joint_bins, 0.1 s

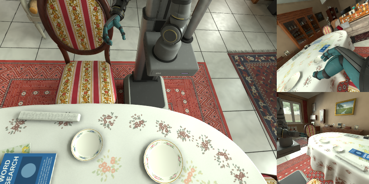R joints 121 2 3 136 69 86 -55, 139 -269 248, 87 39 -30, 39 -92 -8, 47, tips 13 9 105, 18 69 106, 3 69 105. Torso joints 489. Camera 613 -263 703, -44 13 -89, 8 99 11

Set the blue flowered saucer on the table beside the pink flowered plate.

121 126 133 125 123 116 133 86 128 130 128 128 124 128 128 125 128 128
